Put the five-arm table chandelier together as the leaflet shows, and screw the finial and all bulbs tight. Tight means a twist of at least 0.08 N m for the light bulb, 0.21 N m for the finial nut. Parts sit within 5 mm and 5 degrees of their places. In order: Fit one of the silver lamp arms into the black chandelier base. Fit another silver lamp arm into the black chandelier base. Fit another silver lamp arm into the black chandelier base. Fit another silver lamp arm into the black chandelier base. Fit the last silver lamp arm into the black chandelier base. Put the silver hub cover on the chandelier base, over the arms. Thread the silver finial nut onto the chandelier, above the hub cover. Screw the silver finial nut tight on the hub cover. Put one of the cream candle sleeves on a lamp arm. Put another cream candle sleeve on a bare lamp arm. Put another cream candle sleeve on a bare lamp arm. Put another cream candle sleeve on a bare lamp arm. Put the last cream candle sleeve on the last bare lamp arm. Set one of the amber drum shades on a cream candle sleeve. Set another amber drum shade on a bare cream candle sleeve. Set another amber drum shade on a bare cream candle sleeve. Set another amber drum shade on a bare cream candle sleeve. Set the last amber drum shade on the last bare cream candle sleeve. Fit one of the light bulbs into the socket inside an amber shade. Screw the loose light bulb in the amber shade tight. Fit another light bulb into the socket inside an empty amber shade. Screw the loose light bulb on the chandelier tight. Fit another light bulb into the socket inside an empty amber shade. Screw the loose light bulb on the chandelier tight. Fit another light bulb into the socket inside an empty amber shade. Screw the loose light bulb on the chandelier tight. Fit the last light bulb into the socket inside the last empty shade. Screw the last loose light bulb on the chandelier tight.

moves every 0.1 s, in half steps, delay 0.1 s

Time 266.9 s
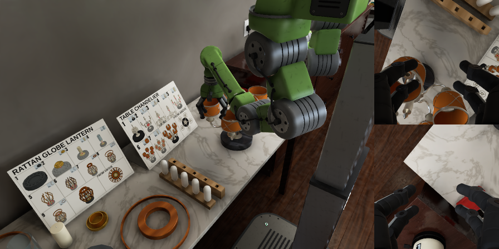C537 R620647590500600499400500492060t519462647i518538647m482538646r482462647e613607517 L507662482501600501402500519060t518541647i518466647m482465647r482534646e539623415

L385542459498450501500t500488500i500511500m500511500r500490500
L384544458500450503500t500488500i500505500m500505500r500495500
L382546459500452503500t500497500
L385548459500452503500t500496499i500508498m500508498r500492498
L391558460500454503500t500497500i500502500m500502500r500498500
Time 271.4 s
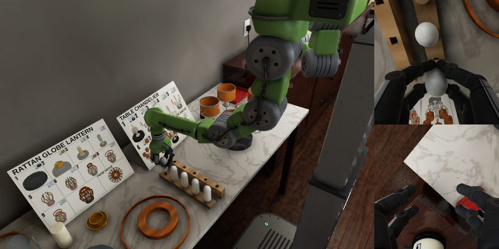C537 R620647590500600499400500492060t519462647i518538647m482538646r482462647e613607517 L452709464500600500419500441000t519507646i518491646m482491646r482509646e517638422

L510452533500488500500i500512495m500512495r500489495
L518454564500480500500t499493497
L522454589499472498500t499495498i500507497m500508497r500493497
L527452604499468498500i500508497
L531448611500464500500t499494497i500509496m500510496r500491496
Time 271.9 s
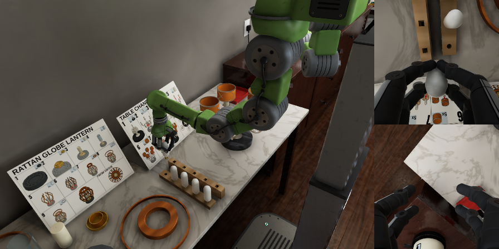C537 R620647590500600499400500492060t519462647i518538647m482538646r482462647e613607517 L455696477500600500429499430000t519507646i518492646m482491646r482509646e515635428

L533448611500464500500t499493497i500511495m500511495r500489495
L535448610502464499500t499492497m500512495
L542446606502462499500
L550444603503462500500
L557444596501462502500
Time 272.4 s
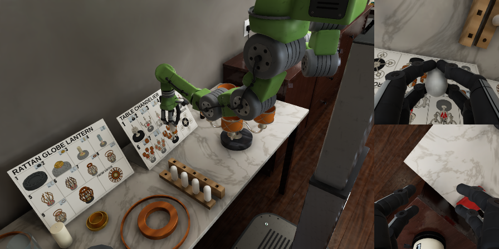C537 R620647590500600499400500492060t519462647i518538647m482538646r482462647e613607517 L465683508500600499456499410000t519506646i518492646m482492646r482509646e512625447

L566444591500460500500
L575442586502460499500
L584442578502460499500
L590444567503460500500
L597446559501462502500
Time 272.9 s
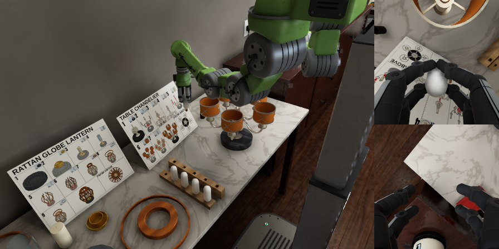C537 R620648590500600499400500492060t519462647i518538647m482538646r482462647e613607517 L483668533500600498492498400000t519506646i518492646m482492646r482509646e516615464

L603446551500462500500
L607446547502462499500
L609448543502464499500
L608448539500464500500
L602452535500466500500
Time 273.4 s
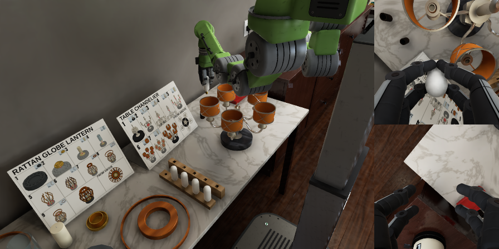C537 R620647590500600499400500492060t519462647i518538647m482538646r482462647e613607517 L511654548500600499527499404000t519506646i518492646m482492646r482509646e528607474

L593462531500470500500
L573480524502476499500
L551504516502484499500
L527536506502490499500
L510560499
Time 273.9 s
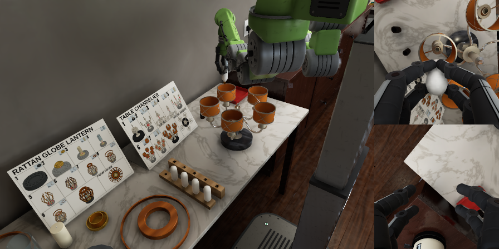C537 R620647590500600499400500492060t519462647i518538647m482538646r482462647e613607517 L533648556500600498550498413000t519506646i518492646m482493646r482508645e538600481

R499498496 L502562496
L499548496
L499526496
Lt499494497i500509496m500508496r500492497
L502498496500500500500t499496498i500507497m500506497r500494498
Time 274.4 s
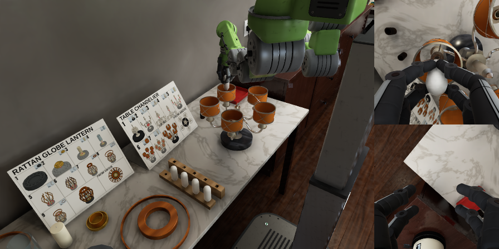C537 R620647590500600499400500492060t519462647i518538647m482538646r482462647e613607516 L534661557500600498552498414000t519506646i518492646m482493646r482508645e539604480

hold
hold
hold
hold
L498496494
hold
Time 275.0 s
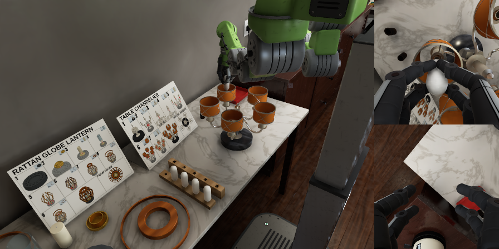C537 R620647590500600499400500492060t519462647i518538647m482538646r482462647e613607516 L535661557500600498552498414000t520506646i518492646m482493645r482508646e539604481

hold
hold
L500504494500504500500
L499512493499508498500
L499518493
L500518494
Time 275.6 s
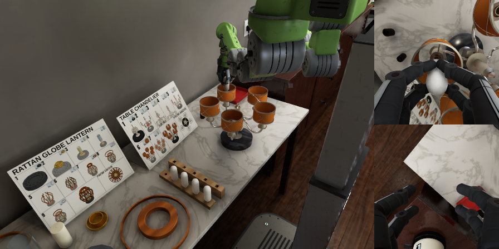C537 R620647590500600499400500492060t519462647i518538647m482538646r482462647e613607516 L534663556501600497549497413000t520506646i518492646m482493645r482508646e539604480

L502518496
L500518494
L500510494
hold
Lt499495497i500509496m500507496r500492496
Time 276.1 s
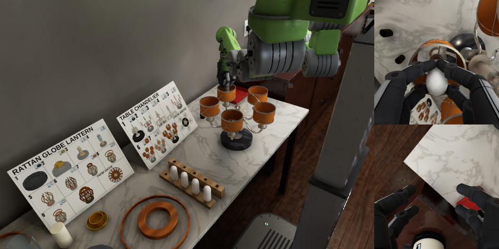C537 R620647590500600499400500492060t519462647i518538647m482538646r482462647e613607516 L534667556501600497549497413000t520506646i518492646m482493645r482508645e539605480

Lt499494497i500510496m500509496r500491496
L500500494500508500500t499493497i500511495m500510496r500490496
L500500494502548499500r500490496
L500500494502592499500
L500500494502614499500
L502500493500618500500
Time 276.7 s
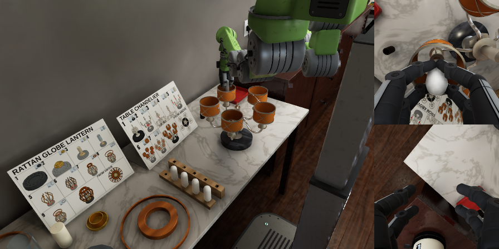C537 R620647590500600499400500492060t519462647i518538647m482538646r482462647e613607516 L534667556500600498506498400000t520505646i518492646m482493645r482508645e539605480

L502500493499620498500
L500500494500618497500
L500500494500618497500e500486500
L499500493502618499500
L501500492502618499500
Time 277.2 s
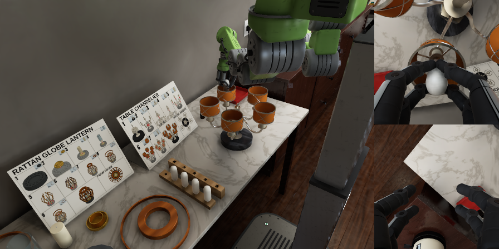C537 R620647590500600499400500492060t519462647i518538647m482538646r482462647e613607516 L534667556500600498413499450000t520505646i518492646m482493645r482508645e539604480

L500500494502618499500
L500502494500620500500
L500500494500618500500
L500500494500618497500
L499500493500618497500e497478503
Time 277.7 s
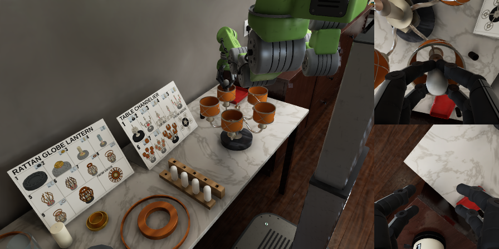C537 R620648590500600499400500492060t519462647i518538647m482538646r482462647e613607516 L534667556500600499416500554000t520506646i518492645m482494645r482508645e539602479

L499500493502618499500
L499500496502618499500
L499500496502618499500
L500500494502618499500e498492504
L500500494502618499500
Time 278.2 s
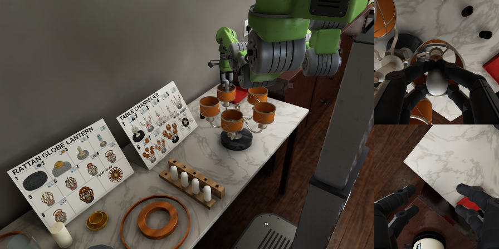C537 R620647590500600499400500492060t519462647i518538647m482538646r482462647e613607516 L534667556501600499510501600000t520506646i518492645m482494645r482508645e539598479

L500500497502618499500e500498506
L500500497502618499500
L502498496500618497500
L502498496500620497500
L500500497502620499500
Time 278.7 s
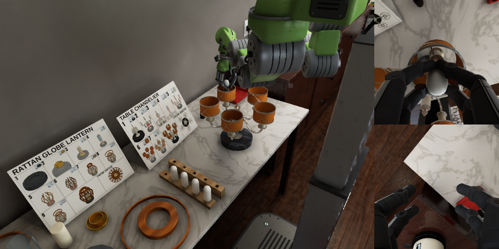C537 R620647590500600499400500492060t519462647i518538647m482538646r482462647e613607517 L534667556502600498593499537000t520506646i518492645m482494645r482508645e539596480

L502500496502618499500
L500498494502610499500
L500498494502568499500t499498498i500506497m500504497r500495497
L500500494500526500500t499506500i500498500m500496500r500503500
Lt499511501i500492501m500490501r500509501
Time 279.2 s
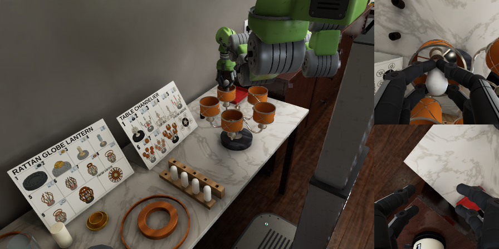C537 R620647590500600499400500492060t519462647i518538647m482538646r482462647e613607517 L534668556501600498589498454000t520506645i518492645m482493645r482508645e539591481

Lt499511502i500490502m500489502r500509502
Lt499508501i500491501m500490501r500509501
Lt499503500i500496500m500496500r500503500
Li500499500m500499500
Lt500499500i500501500m500501500r500499500
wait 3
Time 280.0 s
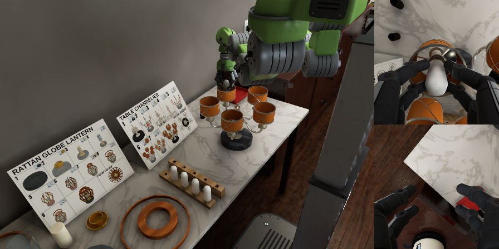C537 R620647590500600499400500492060t519462647i518538647m482538646r482462647e613607517 L534668556501600497588498453019t518518647i518482647m482482646r482518646e539590481

R500500497 L500498497500452500500
L502498496501404502500
L500498494500386503500
L500498494500384503500
L500498497500382503500
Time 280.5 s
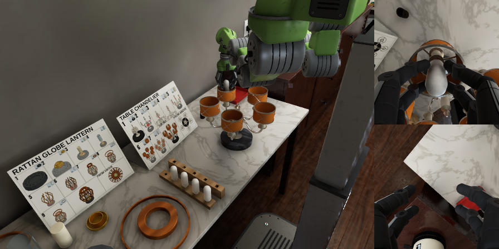C537 R620648590500600499400500492060t519462647i518538647m482538646r482462647e613607517 L534668556501600498598499517019t518517647i518482647m482482646r482517646e539594480

L502500496498384501500
L502498496498384501500
L499498496500384503500
L500498494500384503500
L500498494500384503500
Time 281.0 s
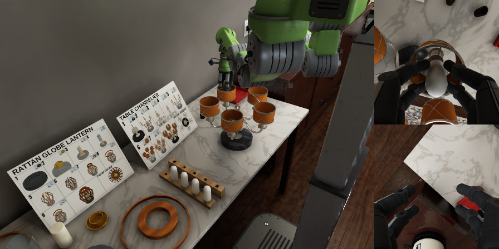C537 R620648590500600499400500492060t519462647i518538647m482538646r482462647e613607517 L534668556501600498531501595019t518517647i518482647m482482646r482517646e539600480

L502498496498384501500
L500498497498384501500
L499498496498384501500
L500498494498384501500
L500498494498384501500
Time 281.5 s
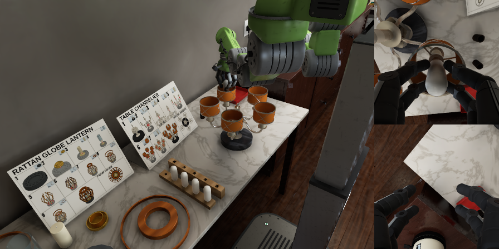C537 R620648590500600499400500492060t519462647i518538647m482538646r482462647e613607517 L534668556501600498430502572019t518517647i518482647m482482646r482517646e539603480

L500498497500384503500
L499498496498384504500
L500498494498382501500
L502498496498384501500
L502498496498384501500
